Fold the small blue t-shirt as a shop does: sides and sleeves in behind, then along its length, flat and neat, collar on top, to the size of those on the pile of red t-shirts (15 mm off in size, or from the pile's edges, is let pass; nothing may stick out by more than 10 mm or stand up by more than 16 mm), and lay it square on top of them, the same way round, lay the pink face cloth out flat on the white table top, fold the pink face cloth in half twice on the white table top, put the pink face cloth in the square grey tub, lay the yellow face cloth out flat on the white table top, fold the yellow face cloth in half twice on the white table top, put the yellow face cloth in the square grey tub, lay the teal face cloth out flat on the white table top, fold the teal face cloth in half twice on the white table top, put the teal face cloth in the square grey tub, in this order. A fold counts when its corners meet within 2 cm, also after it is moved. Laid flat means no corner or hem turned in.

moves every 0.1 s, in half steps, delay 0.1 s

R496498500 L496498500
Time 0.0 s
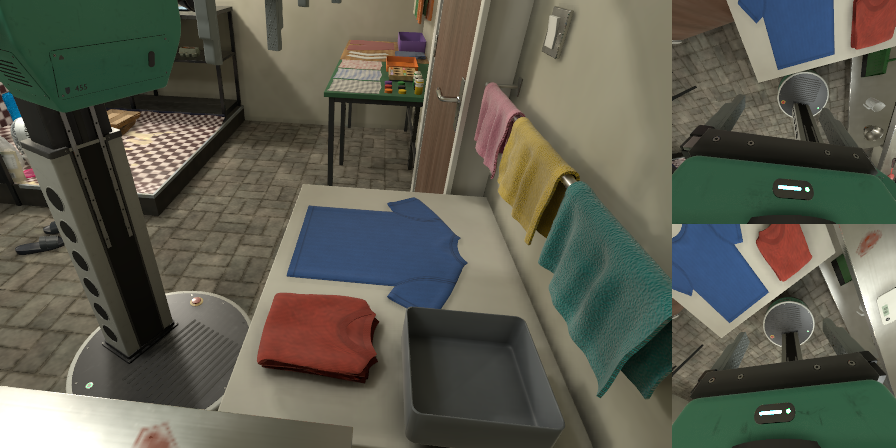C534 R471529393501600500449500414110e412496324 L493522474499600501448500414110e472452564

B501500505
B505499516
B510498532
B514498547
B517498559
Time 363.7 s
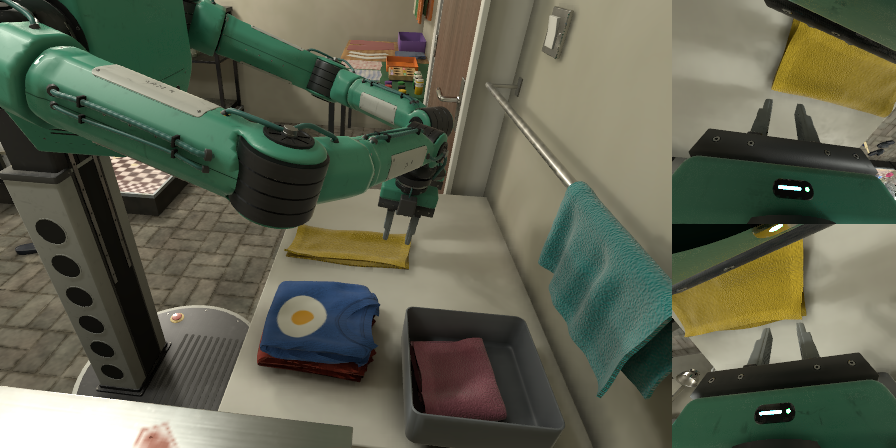C534 R537626423490599501598511482036e484554351 L545627449490600500401490503034e496568524

R518502503
hold
R498498500
hold
hold
hold
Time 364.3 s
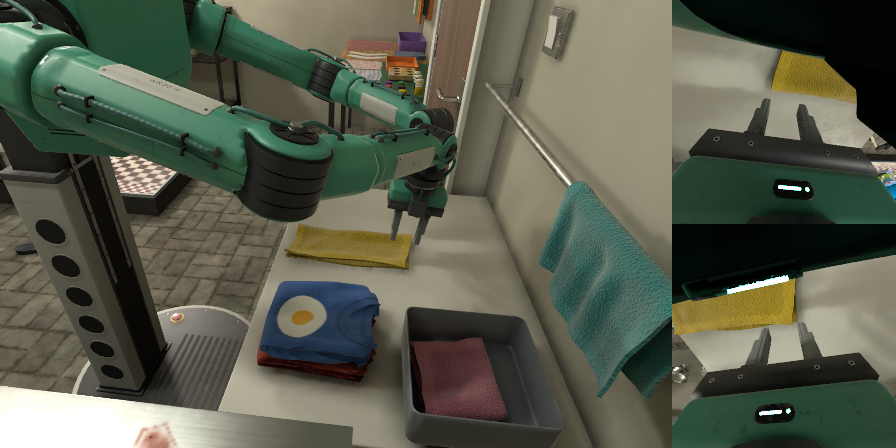C534 R541627424489599501599511489041e486554355 L545628449489599501401489510040e496568523

hold
hold
R498498496 L498498498
hold
L498498498
R498498500
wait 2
R498506500 L498506496498502500500
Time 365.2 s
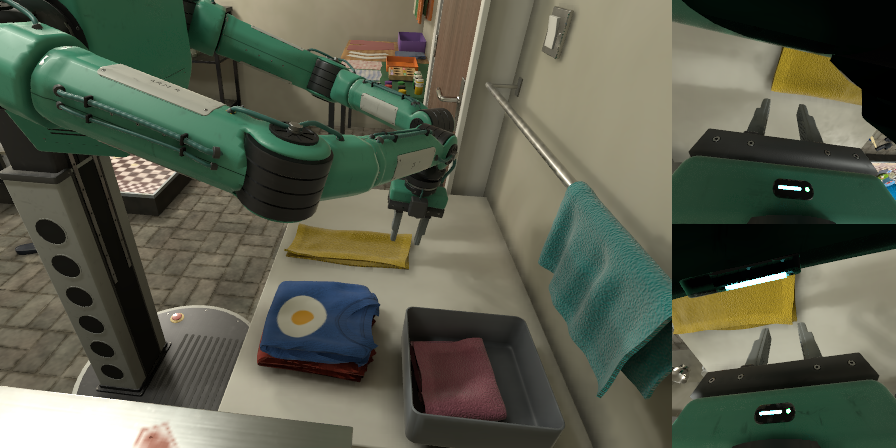C534 R542627424489599501599511489041e486554355 L545628449489599501401489510040e496568523

R498514500 L498512494494502500500
R498520500 L500520494492500500500
R498524500 L502524494492498500500
R496528500 L500528492490500500500
R496532500500498500504 L498530492490500500504
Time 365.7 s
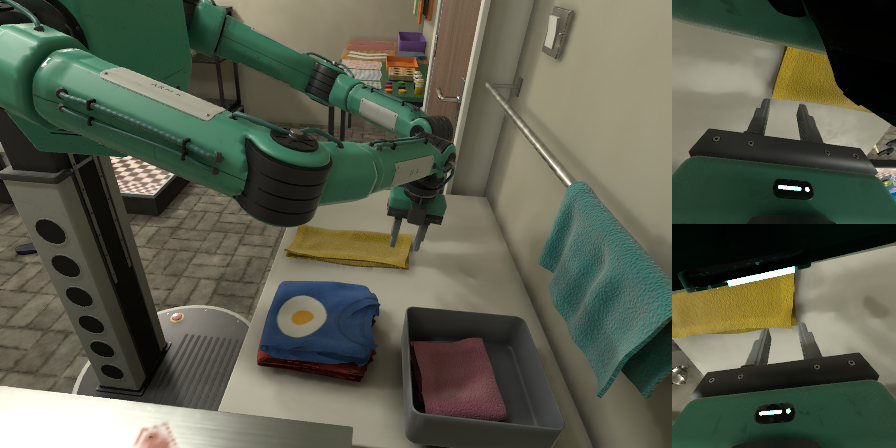C534 R542631424489599501599511489041e485556356 L546632447489599496401489511040e495571523

R496532500 L498530496492500500500
R496530500e501512516 L498532498
R498528500 L498530500
R498526500 L498526500
R496524498 L498522500
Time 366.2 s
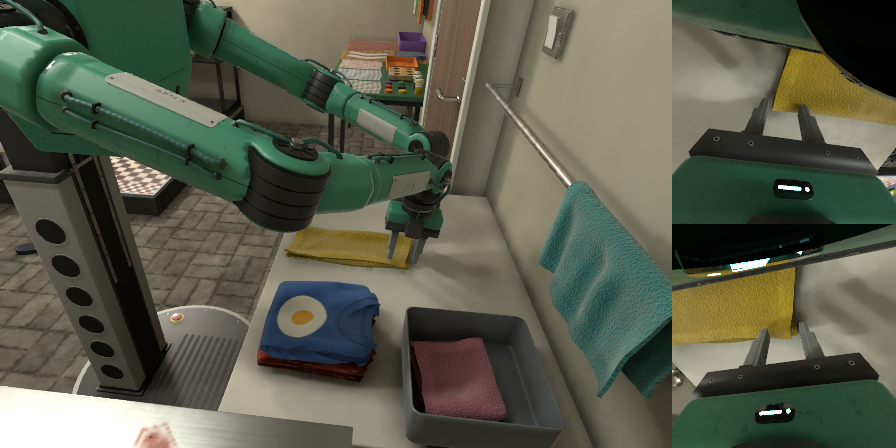C534 R542640424489599501599511490045e485560359 L546641446488599491401489511044e493575522

R498516498 L498518500
R500508500
hold
hold
L500500500
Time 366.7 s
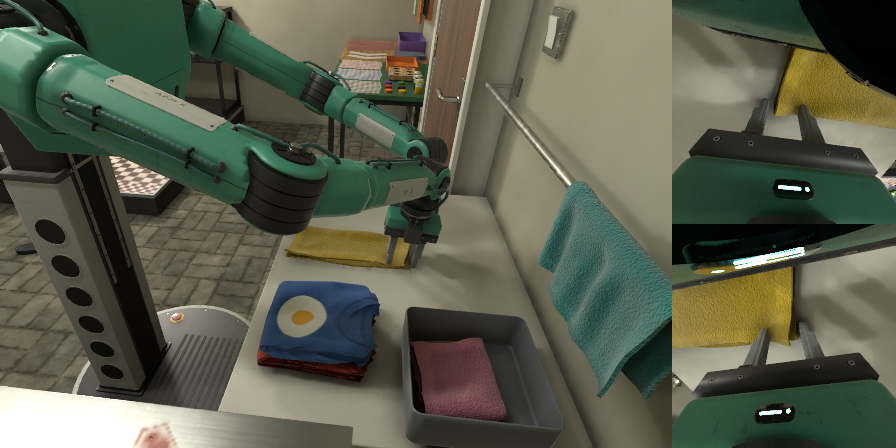C534 R541643424489599501599511490044e484562360 L545644446488599491401489511044e492577522

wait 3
L500500500
hold
hold
R496506500500500504495 L496500500500500500495
R492506500500500508490 L494500500500500502490
R490506500500500510500 L492500502500500504500
R488506501500500508493 L494498500500500504495
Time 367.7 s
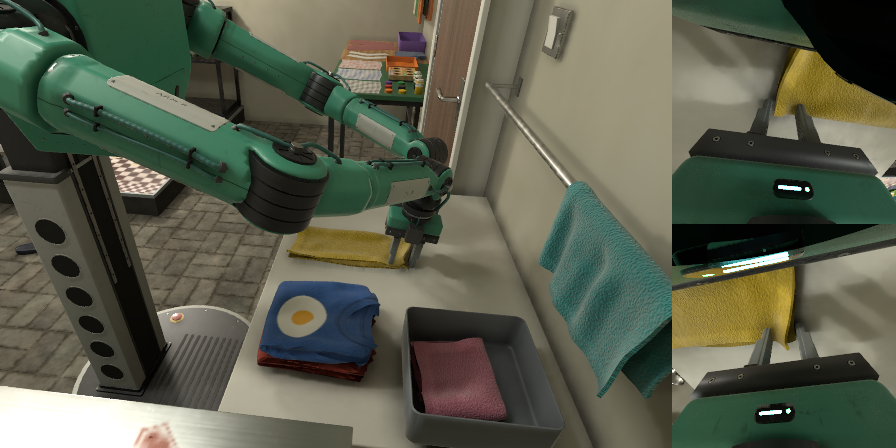C534 R541643424487599501599513490035e484562361 L545644446488599491401489511035e492577521

R486506501500500506500 L492500500500500504500
R486506501500500506495 L492498500500502504494
R484506501500500508500 L490500500500502504500
R486506501500500508494 L492498500500500504496
R486506501500500508500 L492498500500500504500
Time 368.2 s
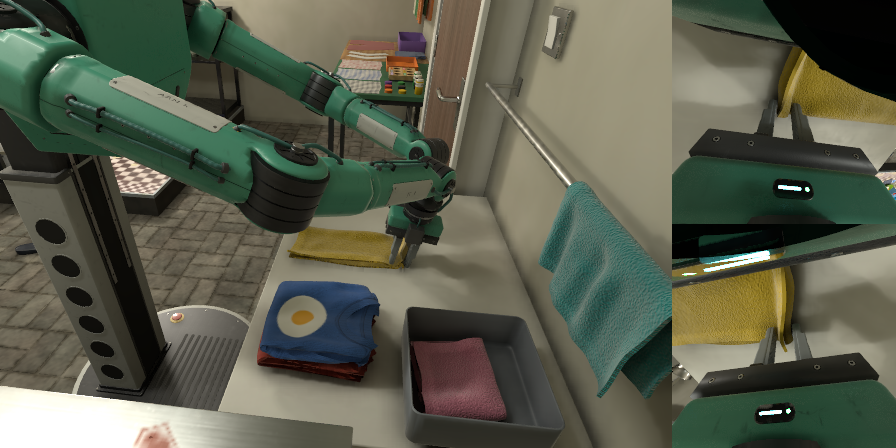C534 R540643424482598502598518490025e484563362 L544644447484598491402485512023e492577521

R488506501500500506495 L492498500500500502494
R486506501 L492498500
R486504501500500502493 L492498500500500500493
R486504501500500502493 L492498500500500500493
R488504499500500502495 L492498500500500500495
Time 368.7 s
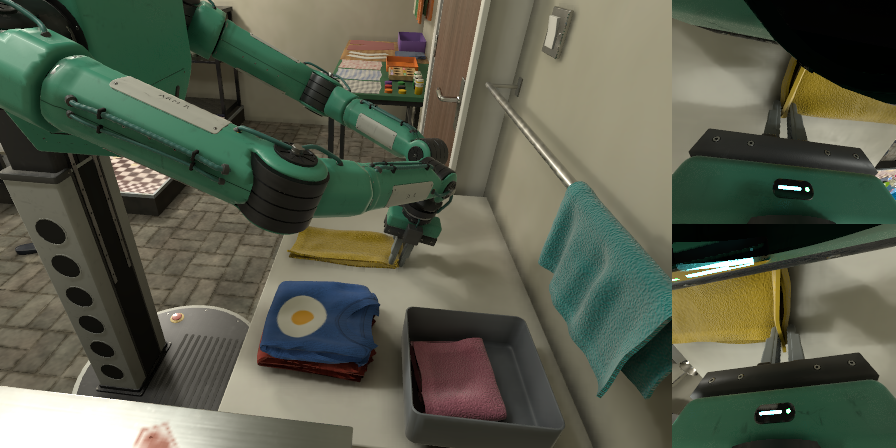C534 R538643424478598502597522490010e484563362 L542644447482598491402483512010e492577521

R490504498500500500495 L494498502500500500495
R492504498500500500495
L498500500
hold
hold
hold
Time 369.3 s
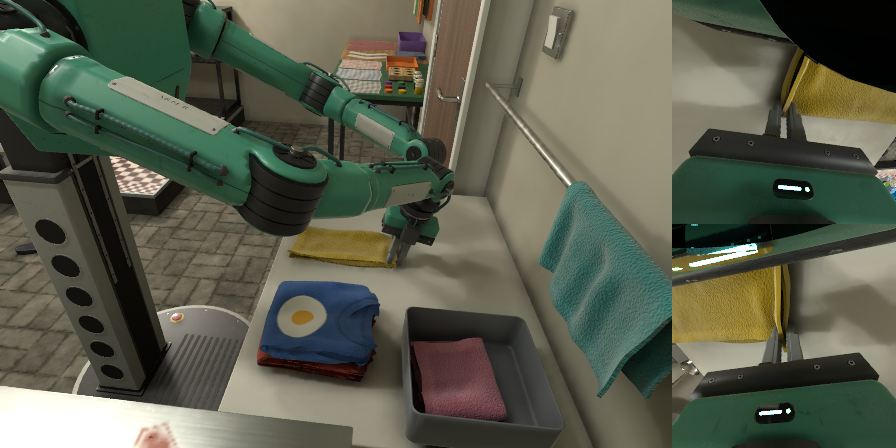C534 R537643425477597502597523490009e484564361 L541644447482598491402483512009e491578522

R496496500500500496500 L498490500502500496500
R494488500500500492500 L496480500500500494500
R492480500498500490500 L494474500500500492500
R490474500498500490500 L490472500500500490500e503488518
R488470501500502490500 L488470503500500490500
R484468501499502488500e501478474 L484468503498500490500
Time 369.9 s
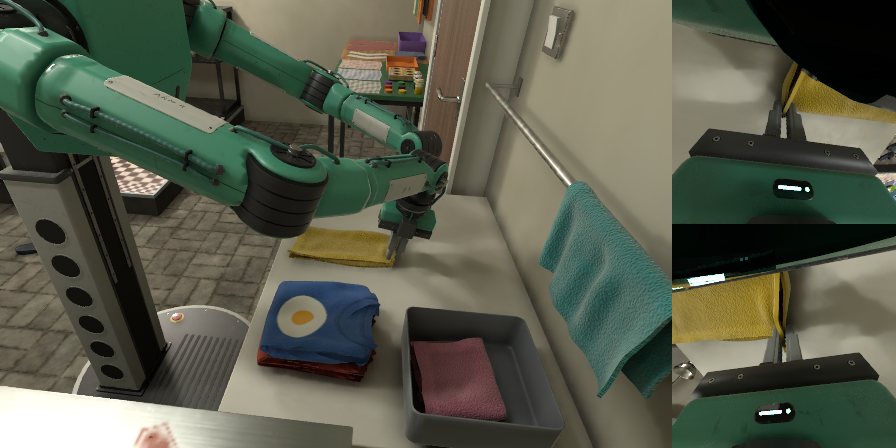C534 R536639425483599501598517489007e484561357 L540640447487599491401488512008e491576526

R480466503499502488500 L478468503497500488500
R474466503497500486500 L472468503499500488500
R470466503497500486500 L468468505499500488500
R464468506499502486500 L462470506499500486500
R458472506499502484500 L456472508497500486500
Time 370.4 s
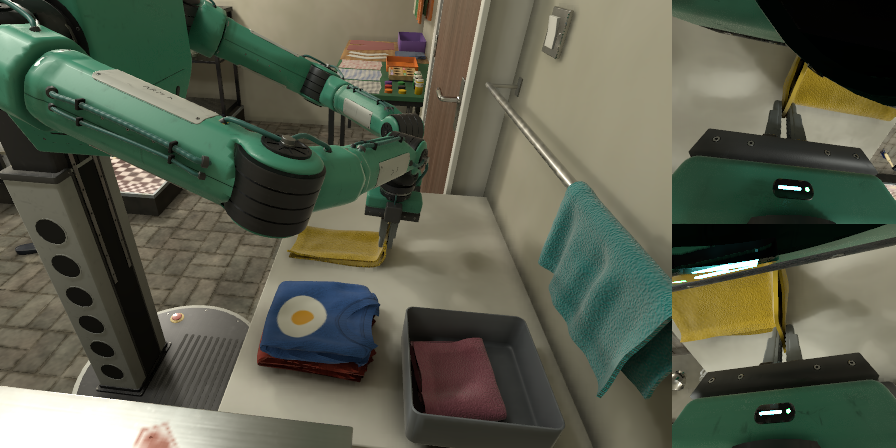C534 R531632425494600500599506488007e483556349 L536632448497599490401498512008e490574535

R454472508497502484500 L450474508497500486500
R450474508497502484500 L446476508499500486500
R446478510497502484500 L444480509499500486500
R442486509497502484500e498492490 L440486509499500486500
R440490509497502484500e498494492 L438490509497502484500
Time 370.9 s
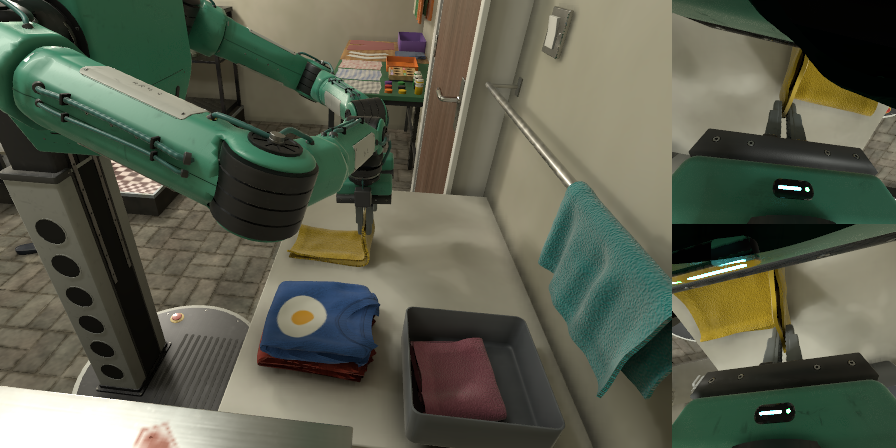C534 R520625427508600499599492486007e482553343 L524625450510599488401512512008e486575545

R438494511497502484500e498500496 L438494511497502484500
R438496511497502482500 L436498511497500484500
R440502509497502482500 L438504509499500486500
R444508509497500484500 L442508509499500486500
R448514508497500484500 L446514506497500484500
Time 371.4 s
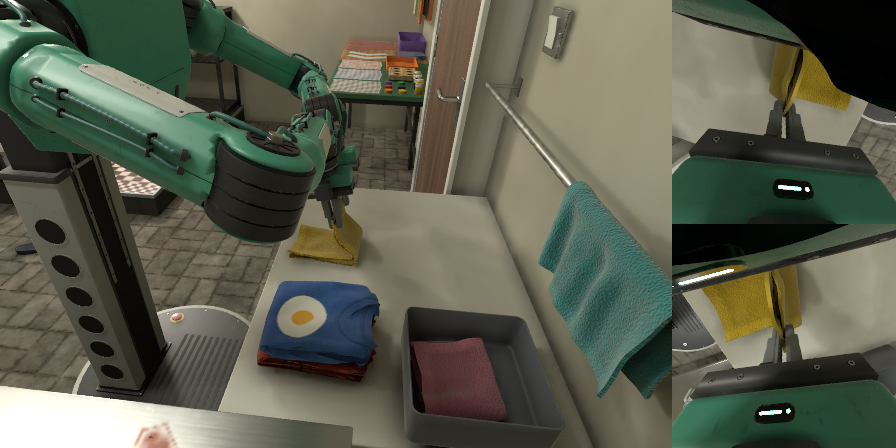C534 R503623430525597496595475485007e481553342 L506624453525596486404527512007e479577553

R452514508497502484500 L448518508497500484500
R456518508497502484500 L454518508497500486500
R460520506497502484500 L460520506497502486500
R466522506497502486500 L466522504499502486500
R472524503497502486500 L470524503499500486500
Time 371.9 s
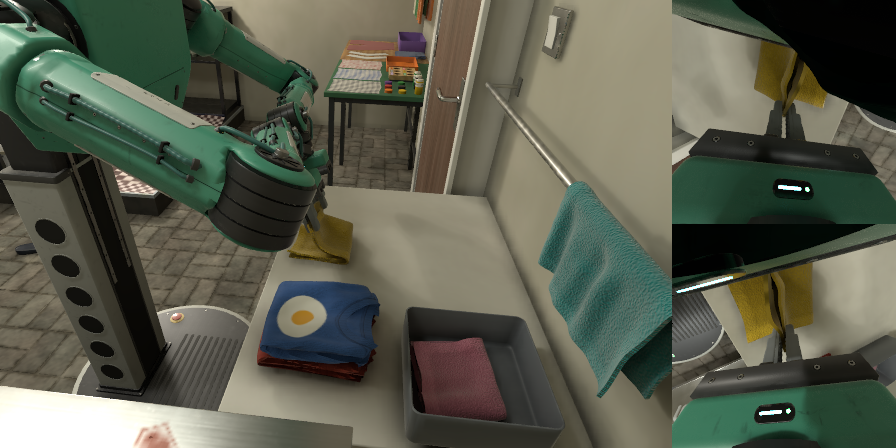C534 R491628433538592493591461484007e481559346 L494629455538591483409540511006e472582557

R478524501497502486500e501518520 L476524503497500488500
R482522501497500486500 L482524503497500488500e486512507
R486520501497500488500 L486522503499500488500
R488520501500502490500 L490520500500500490500
R494520500500502490500 L494518498498500492500
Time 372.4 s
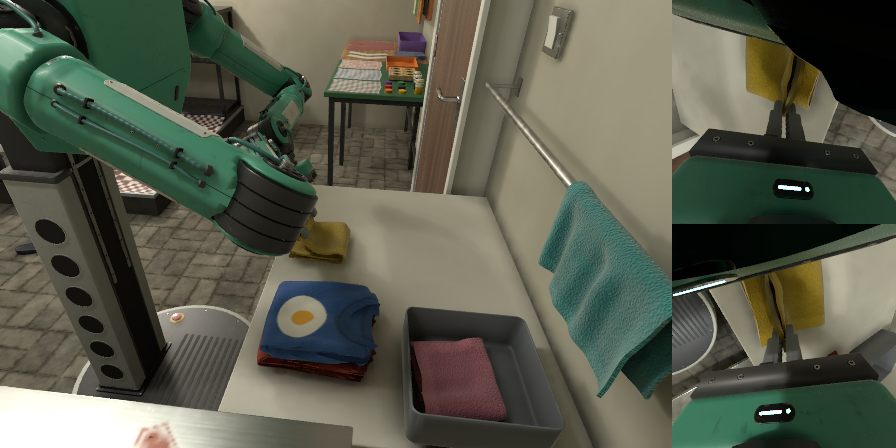C534 R487634433548587491586451484007e481565351 L489635456546587482413549511006e468587559

R496516500498502492500 L494516500498500492500
R498510498498500494500 L496508500
R498502500
L500500498
hold
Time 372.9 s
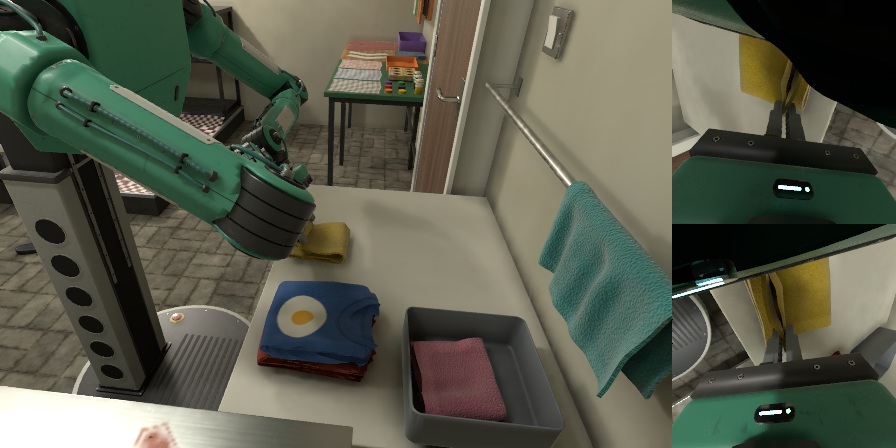C534 R486638434553584489582446484007e480568353 L487638456551584481416554510006e465589559

hold
R498492498 L498492498
R498488496 L498488498
R498488494 L496488496
R498490494 L496490494
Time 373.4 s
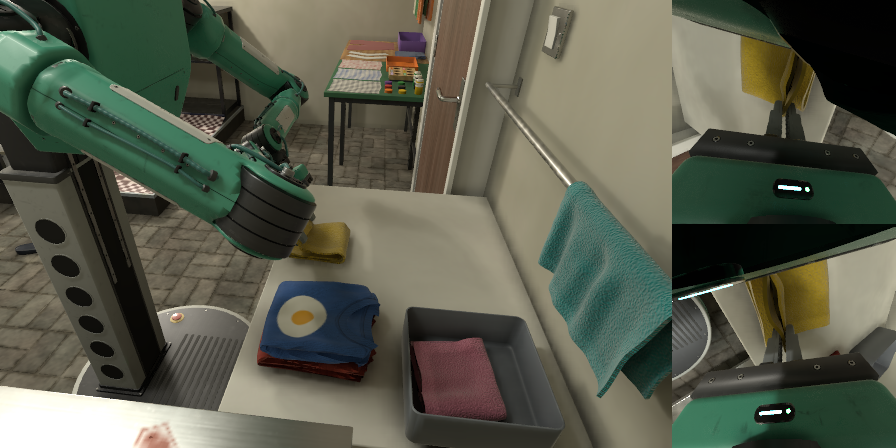C534 R485637433553584490582446484007e480567353 L488638456551584481416554510006e465588559

R498494490500498500500 L496494490500498498500
R497498488500496500500 L496498490500496498500
R496504490 L496502492
R496506496500498498500 L498506496500498500500
R498508500 L498508500
